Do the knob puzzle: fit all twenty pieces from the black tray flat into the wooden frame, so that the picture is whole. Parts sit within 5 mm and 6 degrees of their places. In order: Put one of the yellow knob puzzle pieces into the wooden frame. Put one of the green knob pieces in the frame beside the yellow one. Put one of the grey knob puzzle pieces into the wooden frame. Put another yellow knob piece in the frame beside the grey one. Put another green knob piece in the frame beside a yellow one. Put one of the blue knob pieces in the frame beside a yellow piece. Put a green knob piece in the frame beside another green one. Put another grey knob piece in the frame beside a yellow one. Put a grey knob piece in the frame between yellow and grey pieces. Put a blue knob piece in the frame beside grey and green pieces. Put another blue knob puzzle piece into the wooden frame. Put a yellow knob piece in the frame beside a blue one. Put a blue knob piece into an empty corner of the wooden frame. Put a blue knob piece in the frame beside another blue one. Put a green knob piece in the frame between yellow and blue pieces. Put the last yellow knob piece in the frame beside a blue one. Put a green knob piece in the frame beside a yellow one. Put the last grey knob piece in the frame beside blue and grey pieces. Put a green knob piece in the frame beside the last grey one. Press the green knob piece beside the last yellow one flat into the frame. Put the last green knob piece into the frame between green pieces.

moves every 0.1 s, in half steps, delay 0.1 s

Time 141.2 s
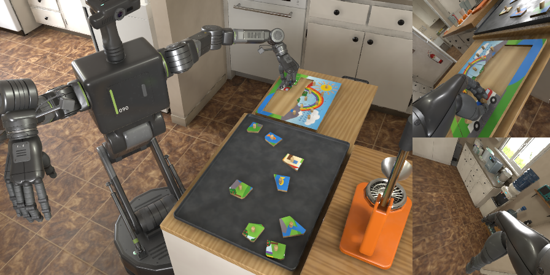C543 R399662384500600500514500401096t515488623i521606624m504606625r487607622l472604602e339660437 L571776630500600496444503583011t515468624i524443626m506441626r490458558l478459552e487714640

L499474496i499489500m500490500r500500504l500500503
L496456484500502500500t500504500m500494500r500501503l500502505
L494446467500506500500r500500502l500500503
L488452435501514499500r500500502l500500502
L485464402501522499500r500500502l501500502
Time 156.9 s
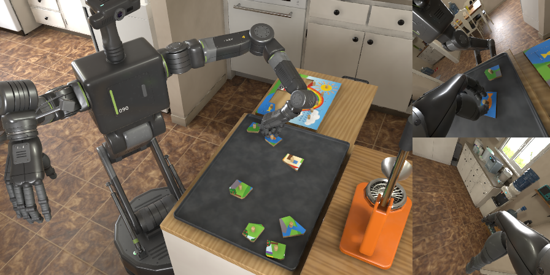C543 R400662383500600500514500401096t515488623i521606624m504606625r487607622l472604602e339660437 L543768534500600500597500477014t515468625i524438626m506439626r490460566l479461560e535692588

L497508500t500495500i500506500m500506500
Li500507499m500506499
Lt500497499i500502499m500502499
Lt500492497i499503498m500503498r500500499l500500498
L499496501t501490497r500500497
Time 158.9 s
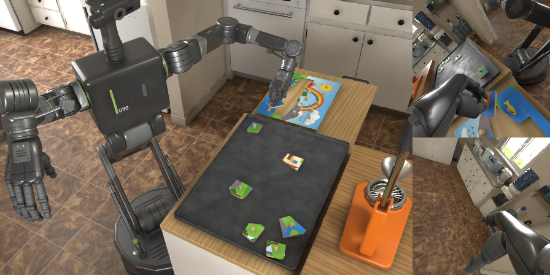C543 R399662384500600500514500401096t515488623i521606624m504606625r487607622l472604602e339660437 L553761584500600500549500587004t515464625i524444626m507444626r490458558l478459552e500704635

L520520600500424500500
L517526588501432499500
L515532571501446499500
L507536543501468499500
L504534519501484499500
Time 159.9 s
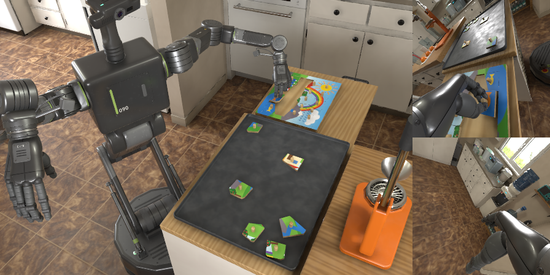C543 R399662384500600500514500401096t515488623i521606624m504606625r487607622l472604602e339660437 L558772605500600500496500600004t515464625i524444626m507444626r490458558l478459552e486709641

hold
hold
hold
L500498494
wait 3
L499498499497500503500
L500500500494502505500
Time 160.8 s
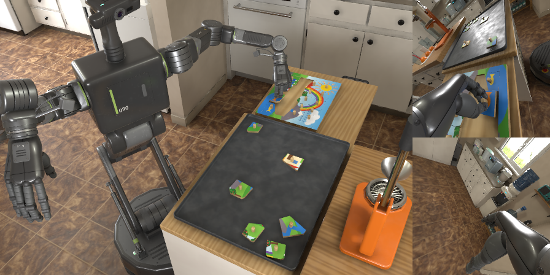C543 R399662384500600500514500401096t515488623i521606624m504606625r487607622l472604602e339660437 L558772605499600500496500600004t515464625i524444626m507444626r490458558l478459552e487709641

L500504503493504504500t502492498i498506498
L500506500494502503500
L499506499499500501500
L499506499t501494498i499504498m500502499
L497506497r500500501l501501501
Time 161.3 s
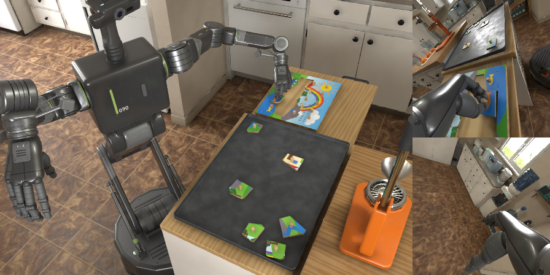C543 R399662384500600500514500401096t515488623i521606624m504606625r487607622l472604602e339660437 L558774605497600496498504600004t516464625i524444626m507445625r490458558l478459552e488711640

L494506497t501493498
L493504496
L497502497
hold
hold
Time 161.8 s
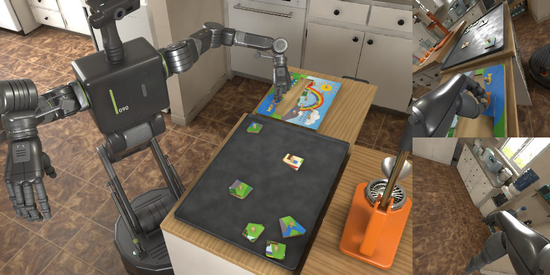C543 R399662384500600500514500401096t515488623i521606624m504606625r487607622l472604602e339660437 L557776605497600496498504600005t516464625i524444626m507444626r490458559l479460553e488711640

hold
L497500497503502497500t501497499i500502499m500501499
L497502497504502496500t500499500i500501500m500501500
Lt500501500i500499500m500499500
Lt500502500i499498500m500498500
L499500499t500502500i500497500m500497500
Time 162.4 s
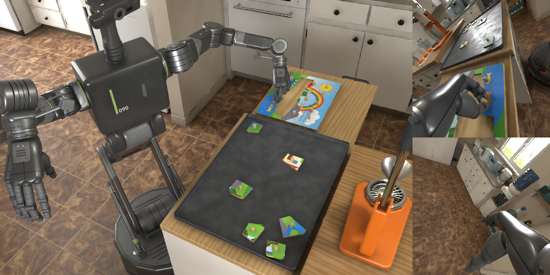C543 R399662384500600500514500401096t515488623i521606624m504606625r487607622l472604602e339660437 L557776605499600498499502600006t516465625i524443626m507444626r490458559l479460553e487711640

L499498499t500503500i500497500m500497500
L500488497t500507500i500492500m500491500r500500502l500500502
L499474496t500508500i500491500m500491500r500502503
L495458489500506500500t500505500i500494500r500502504
L487448477501516499500r500502503l500500502
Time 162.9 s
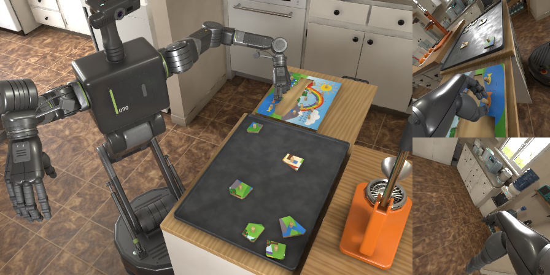C543 R399662384500600500514500401096t515488623i521606624m504606625r487607622l472604602e339660437 L557773605499600498499502600025t515473625i524433626m507433626r490460561l479460555e487710641

L473446448501534499500r500500502
L457454422501552499500r500500502l500500502
L446464399501568499500l500500502
L438470388501576499500r500500502
L437476383500580500500
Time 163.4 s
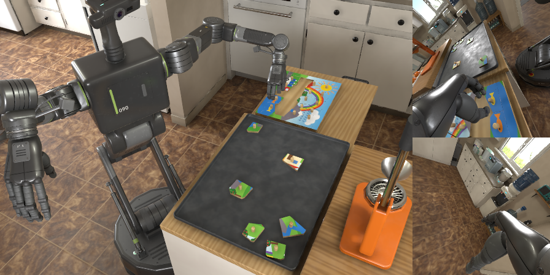C543 R399662384500600500514500401096t515488623i521606624m504606625r487607622l472604602e339660437 L549763591500600499532501595027t515474625i524432626m507432626r491461564l478460558e490705640

L434482383500580500500r500499501l501501501e571490461
L437490386500578500500e576490453
L440496392500574500500l500501501e581488443
L448504406500564503500
L458510424499552501500
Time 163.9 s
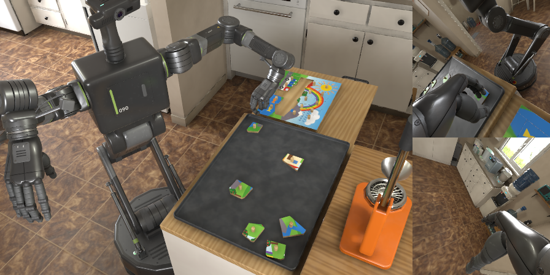C543 R399662384500600500514500401096t515488623i521606624m504606625r487607622l472604602e339660437 L531760561501600500588499548027t515474625i524432626m507432626r491460566l479461559e511701627

L473518451499532501500
L485522475500516500500
L493520493500506500500
L499512499
L500504500
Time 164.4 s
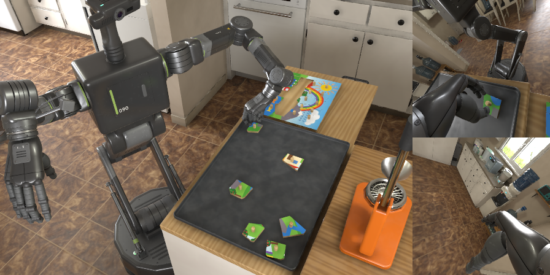C543 R399662383500600500514500401096t515488623i521606624m504606625r487607622l472604602e339660437 L526764552500600500596500528027t515474625i524432626m507432626r491460566l478461560e517699621

hold
hold
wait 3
L499498501
hold
hold
